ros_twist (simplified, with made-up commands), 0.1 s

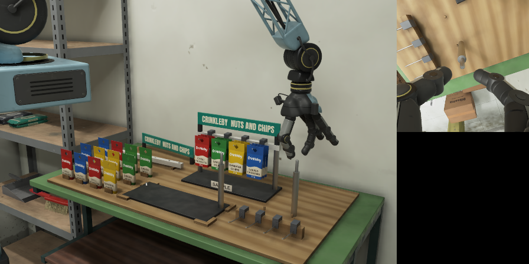R 795 -176 230, 2 0 -100, 99 -13 3, 33, tips 0 -29 176, 30 125 157, 0 27 178, -30 122 159. Camera -186 -925 614, 60 75 -26, 78 -62 0

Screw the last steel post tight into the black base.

twist: {linear: {x: 0.003, y: 0.000, z: -0.052}, angular: {x: 0.00, y: 0.00, z: 0.00}}
gripper: {position: 0.033}
thumb: {thumb_x: 0.000, thumb_y: 0.000, thumb_z: 0.000}
index: {index_x: 0.000, index_y: 0.000, index_z: 0.000}
middle: {middle_x: 0.000, middle_y: 0.000, middle_z: 0.000}
ring: {ring_x: 0.000, ring_y: 0.000, ring_z: 0.000}
